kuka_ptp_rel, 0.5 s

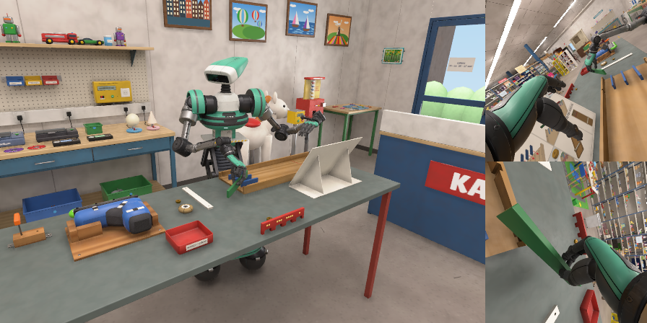R joints 37 24 -33 94 27 -69 -19, 588 -130 98, 28 -28 -92, 70 72 0, 7, tips 14 35 124, 24 57 126, 6 58 125, -10 42 56, -22 42 51. L joints -2 39 38 106 106 -87 -55, 397 363 241, 32 -47 -82, -47 67 -57, 96, tips 15 12 123, 21 -106 124, 4 -106 125, -13 -107 122, -28 -104 102. Torso joints 339. Base. Camera 1901 -610 697, -88 34 -33, 36 93 2

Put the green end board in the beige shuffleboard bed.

R: PTP_REL {A1 -5.40, A2 7.95, A3 1.97, A4 10.01, A5 17.92, A6 2.73, A7 -16.90}
R: GRIP(0.0)
R: SET_ring({ring_x -0.9, ring_y 1.7, ring_z -0.7})
